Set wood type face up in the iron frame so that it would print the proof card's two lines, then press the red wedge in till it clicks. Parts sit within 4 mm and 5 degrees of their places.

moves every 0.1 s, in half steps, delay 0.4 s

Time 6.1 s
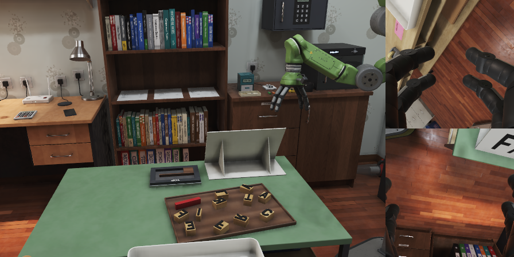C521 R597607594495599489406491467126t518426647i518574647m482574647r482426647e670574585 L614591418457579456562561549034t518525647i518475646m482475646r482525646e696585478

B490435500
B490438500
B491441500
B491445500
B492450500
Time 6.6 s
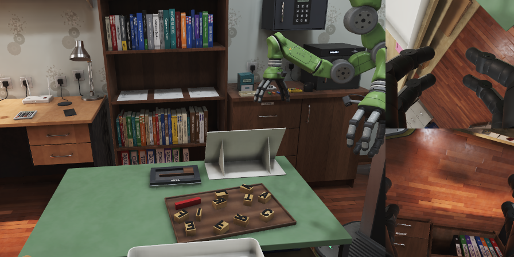C521 R585607631495599488406491467126t518426647i518574647m482574647r482426647e659574619 L602591456457579455562561549034t518525647i518475646m482475646r482525646e685585512

B493456500
B494461500
B495467500
B496474500
B497482500
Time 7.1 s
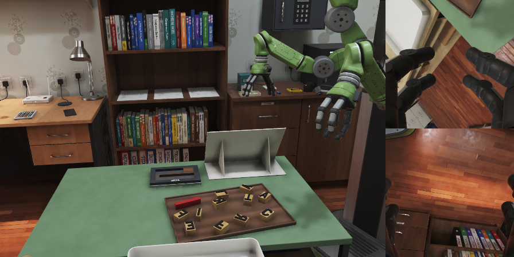C521 R578607655495599488406491467126t518426647i518574647m482574647r482426647e651574646 L595591479457579455562561549034t518525647i518475646m482475646r482525646e677585538

B498489500
B499495500
B502493502
B506485504
B511474507
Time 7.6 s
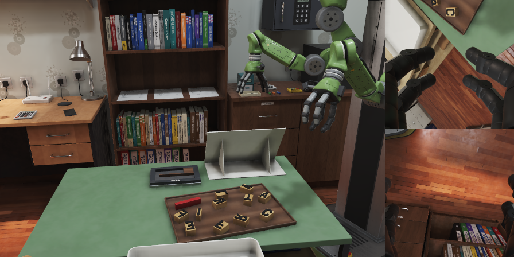C521 R574607667495599488406491467126t518426647i518574647m482574647r482426647e647574658 L591591491458579455562561549034t518525647i518475646m482475646r482525646e673585550

B515464509
B518455511
B521448513
B523443515
B525440516
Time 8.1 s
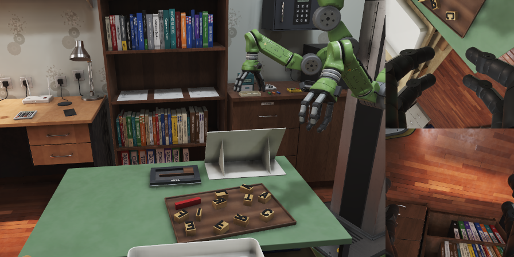C521 R566606671495599489407491466126t518426647i518574647m482574647r482426647e638575664 L587591495458579455561561550034t518525647i518475646m482475646r482525646e666585557

B526438516
B526438516
B525439516
B524442515
B521448513
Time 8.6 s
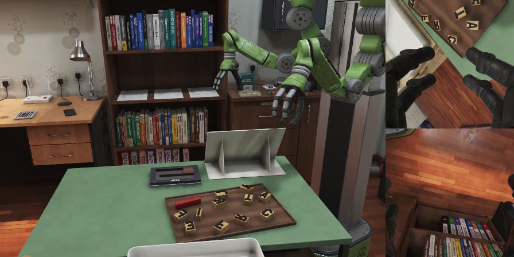C521 R536607687496599488409491460126t518426647i518574647m482574647r482426647e611575682 L566591512461579452558561554034t518525647i518475646m482475646r482525646e645585576

B518455512
B515463510
B511473507
B507484504
B503493502
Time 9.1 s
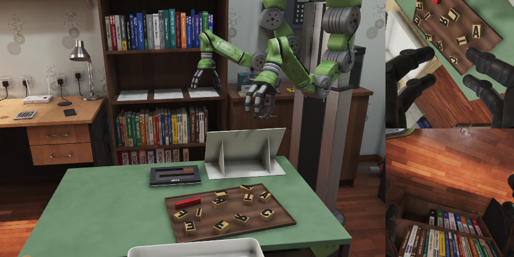C521 R511607698497599488411492456126t518426647i518574647m482574647r482426647e585574698 L549591525463579450556561556034t518525647i518475646m482475646r482525646e624585594

B505496500
B511494500
B520490500
B528485500
B535480499
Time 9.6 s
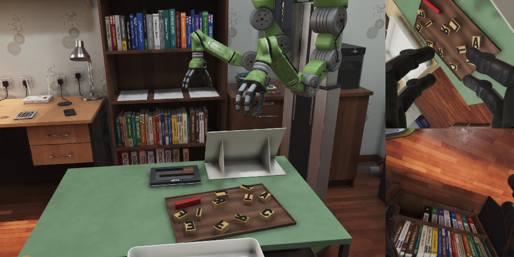C521 R504606700496599488411491455126t518426647i518574647m482574647r482426647e577574701 L545591528464579450554561557034t518525647i518475646m482475646r482525646e618585598

B542476499
B548473500
B552471500
B555470500
B558468499
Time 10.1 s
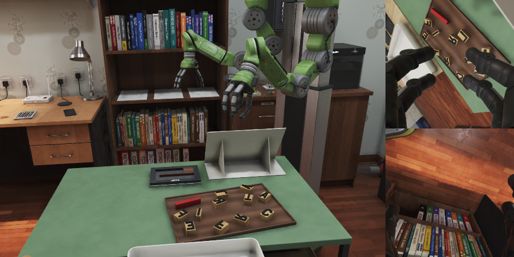C521 R483607698496599488411491455126t518426647i518574647m482574647r482426647e559575700 L524591526464579450555561557034t518525647i518475646m482475646r482525646e600585597

B560467500
B560467500
B559468500
B558468499
B555470499
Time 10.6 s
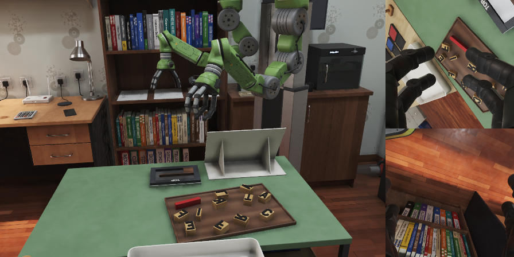C521 R450607695497599488411491455126t518426647i518574647m482574647r482426647e526574697 L490591523464579450555561557034t518525647i518475646m482475646r482525646e567585593

B550472500
B544475500
B539478500
B532482499
B525486500
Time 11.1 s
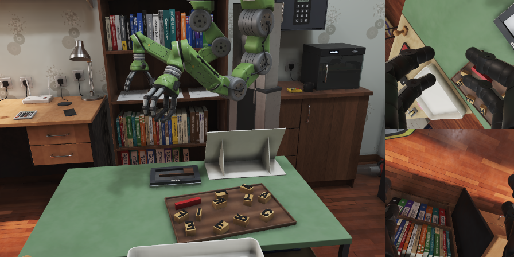C521 R417607692497599488411492455126t518426647i518574647m482574647r482426647e493574694 L457592520464579450555561557034t518525647i518475646m482475646r482525646e534585590

B517491500
B509495500
hold
hold
hold
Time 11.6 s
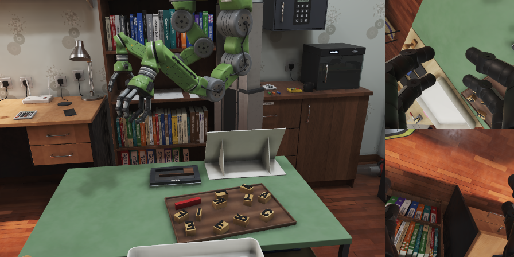C521 R401607691497599488411492455126t518426647i518574647m482574647r482426647e475574692 L442591519464579450555561557034t518525647i518475646m482475646r482525646e516585589

hold
hold
hold
hold
hold
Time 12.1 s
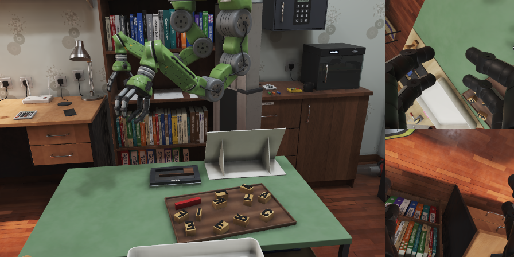C521 R402606691496599488411491455126t518426647i518574647m482574647r482426647e474574692 L442591519464579450555561557034t518525647i518475646m482475646r482525646e515585589

hold
B503499500
B510495499
B520489497
B530483496
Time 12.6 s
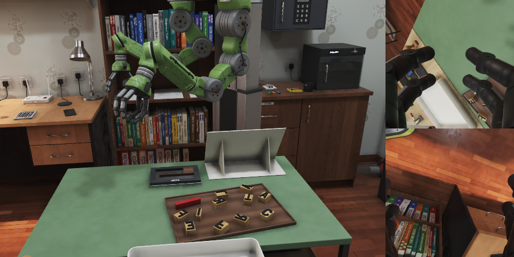C521 R401607691497599488411491455126t518426647i518574647m482574647r482426647e474574692 L441591519464579450555561557034t518525647i518475646m482475646r482525646e515585589

B539478495
B546474494
B552471494
L498500501 B555470494
B556469493
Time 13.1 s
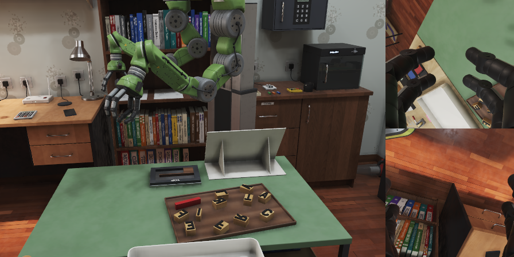C521 R389606691496599488411491456126t518426647i518574647m482574647r482426647e461575692 L428591518463579451555562556034t518525647i518475646m482475646r482525646e501585588

B555469493
B553470493
B549473494
B542477495
B534482496
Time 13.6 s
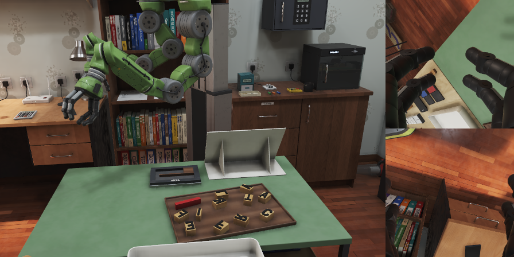C521 R357607692496599488410492458126t518426647i518574647m482574647r482426647e430574691 L391591518462579452557561555034t518525647i518475646m482475646r482525646e467585586

B524487497
B514492498
hold
hold
hold
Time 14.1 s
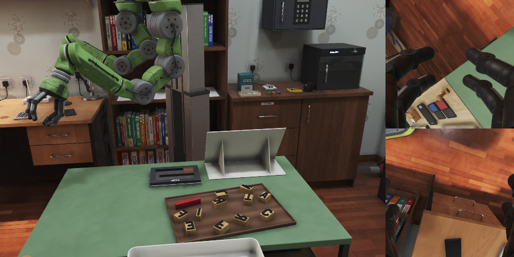C521 R333607693496599488409492460126t518426647i518574647m482574647r482426647e408574690 L364592519461579452558561554034t518525647i518475646m482475646r482525646e443585585

hold
hold
hold
hold
hold
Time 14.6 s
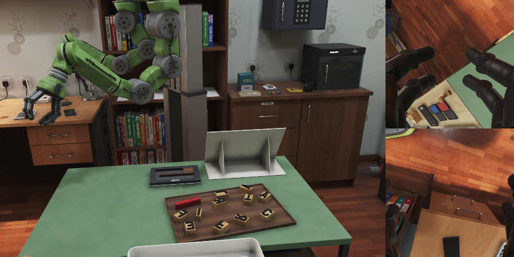C521 R334606693496599488409491460126t518426647i518574647m482574647r482426647e406574690 L365591519461579452558561554034t518525647i518475646m482475646r482525646e441585585

hold
hold
L513502495492508492500
L525506485484518479500
L543508476475528467500
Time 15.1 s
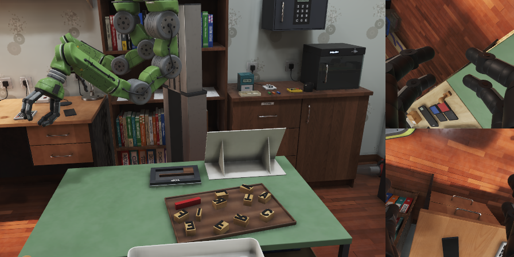C521 R333607693496599488409491460126t518426647i518574647m482574647r482426647e406574690 L364591519461579452558561554034t518525647i518475646m482475646r482525646e441585585

L556510471470536456500
L568512468467540446500
L571514465470542442500
L571516463474542441500
L573516462478542438500
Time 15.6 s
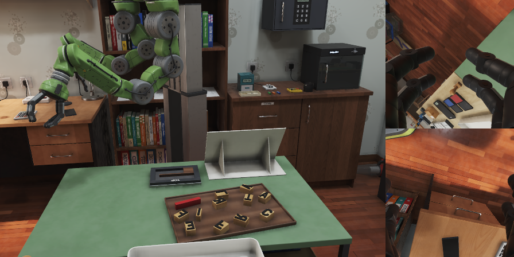C521 R333607693496599488409492460126t518426647i518574647m482574647r482426647e406574690 L374593514470578445582550527034t518525647i518475646m482475646r482525646e444586586

L575514462481542437500
L577516461485542436500
L581516462491542434500
L583518462494540431500
L587518461499540432500
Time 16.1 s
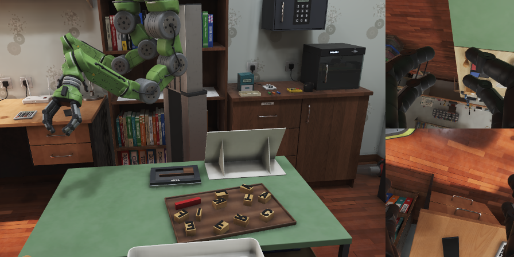C521 R333607693496599488409491460126t518426647i518574647m482574647r482426647e406574690 L393597503490577437599499484034t518525647i518475646m482475646r482525646e450585588

L589520460503540433500
L592518457510540433500
L597520458513540432500
L600520457518538435500
L604522456521538437500
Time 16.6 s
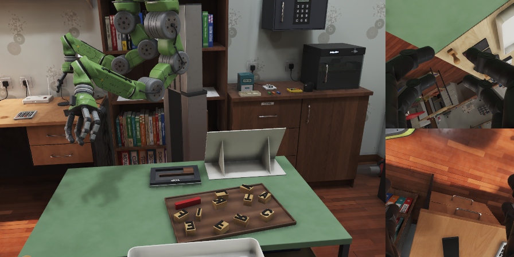C521 R333607693496599488409491460126t518426647i518574647m482574647r482426647e406574690 L416603493513576436569447451034t518525647i518475646m482475646r482525646e454584588

L606522456524536440500
L607524458527534445500
Re500502500 L607522460529532451500e513482478
L610522461529530453500
L610522461528528458500
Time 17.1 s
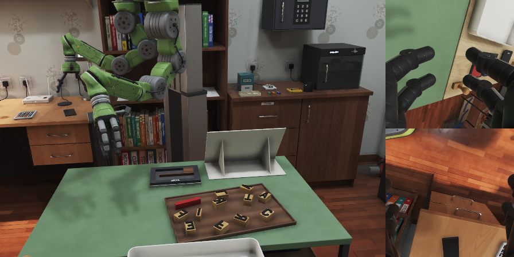C521 R333607693496599488409491460126t518426647i518574647m482574647r482426647e406574690 L443609482534574443512436424034t518525647i518475646m482475646r482525646e457581584

L610526463528526464500
L610524463527524468500
L611524465526520473500
L611524467524518475500
L610524469521516478500
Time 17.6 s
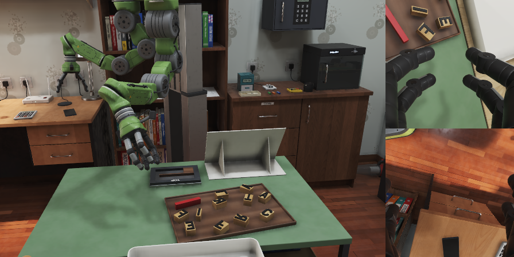C521 R333607693496599488409491460126t518426647i518574647m482574647r482426647e406575690 L469614473547573451473459413034t518525647i518475646m482475646r482525646e461578577

L612526469518516483500
L612526471517512485500
L613526473513510488500
L611526473510508491500
L607528476507506494500
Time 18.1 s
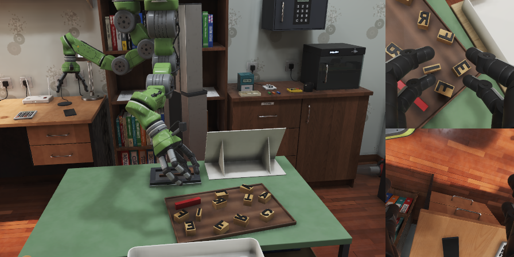C521 R333607693496599488409491460126t518426647i518574647m482574647r482426647e406575690 L499621464555573459453487413034t518525647i518475646m482475646r482525646e467576567

L600528478503504495500
L576526484501502498500
L551520491
L524510498
L509502502
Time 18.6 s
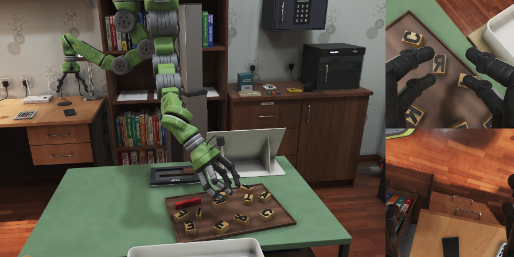C521 R333607693496599488409491460126t518426647i518574647m482574647r482426647e406575690 L527629458559572463447500415034t518525647i518475646m482475646r482525646e477574556

hold
hold
hold
hold
L498498501
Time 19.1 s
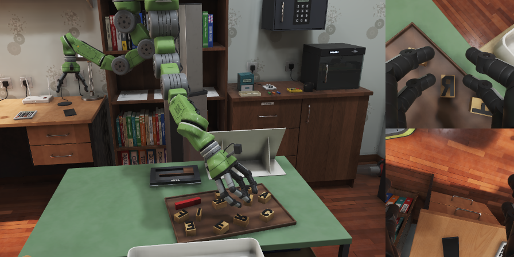C521 R333607693496599488409491460126t518426647i518574647m482574647r482426647e406575690 L534632456559572463447500415034t518525647i518475646m482475646r482525646e480574554

hold
L499496502
hold
hold
hold
L501510504
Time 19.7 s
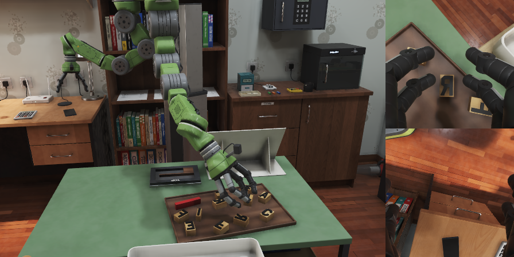C521 R333607693496599488409491460126t518426647i518574647m482574647r482426647e406575690 L534632456559572463447500415034t518525647i518475646m482475646r482525646e480574553

L501524504
L502540506
L502546506
L502548506
L501538504
L501532504
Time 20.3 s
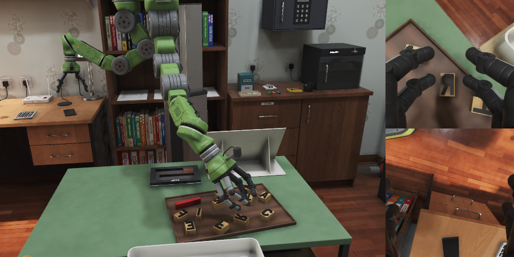C521 R333607693496599488409491460126t518426647i518574647m482574647r482426647e406575690 L534639457559572463447500415034t518525647i518475646m482475646r482525646e480575553

L501524502
L501512502
L499502502
hold
hold
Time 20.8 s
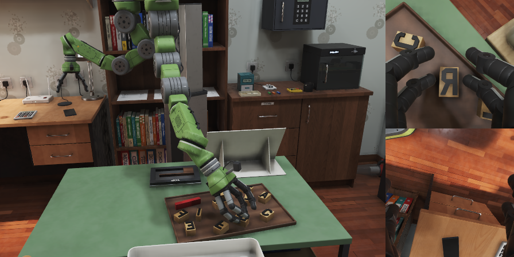C521 R333607693496599488409491460126t518426647i518574647m482574647r482426647e406575690 L534648457559572463447500415034t518525647i518475646m482475646r482525646e481577551

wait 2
Lt500495500i500505500m500505500r500495500
hold
Lt500494500
Lt500499500i500501500m500501500r500499500
Lt500492498i500511497m500511497r500489497
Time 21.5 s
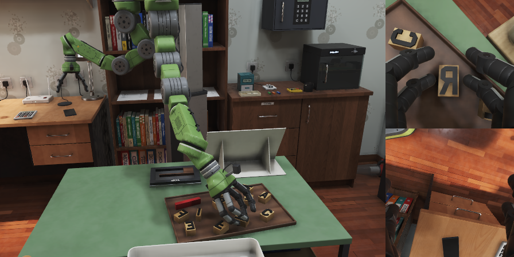C521 R333607693496599488409491460126t518426647i518574647m482574647r482426647e406575690 L534648457559572463447500415033t518524647i518476646m482476646r482524646e481577551

Lt500485493i500522491m500522491r500478491
Lt500480491i500528487m500529487r500471487
Lt500505502i500494503m500501501r500499501
hold
hold
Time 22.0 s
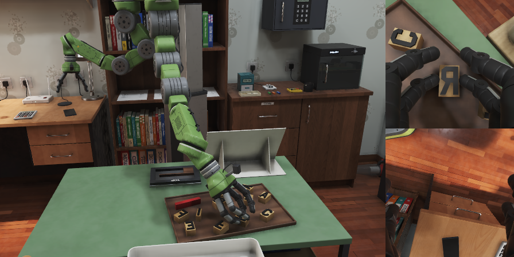C521 R333607693496599488409491460126t518426647i518574647m482574647r482426647e406575690 L534648457559572463447500415009t518513645i518488644m482481646r482518646e481577551

L501488504
L503472503m500503499
L489456505500504500500m500504499r500497499
L462450514500514500500
L430458526500524500500m500504499r500496499
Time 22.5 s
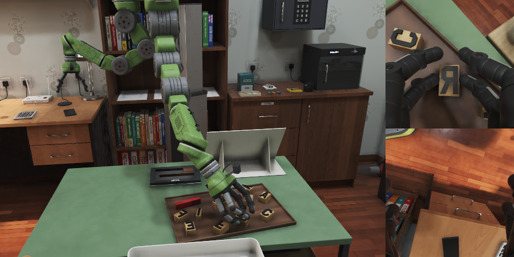C521 R333607693496599488409491460126t518426647i518574647m482574647r482426647e406575690 L534647457559572463446500416019t518517646i518483647m482480648r482520647e481577551

L408472534500530500500m500504499
L396486537500536500500m500505498r500495498
L394494536500538500500
L392500537500538500500
L392504537498538501500r500495498
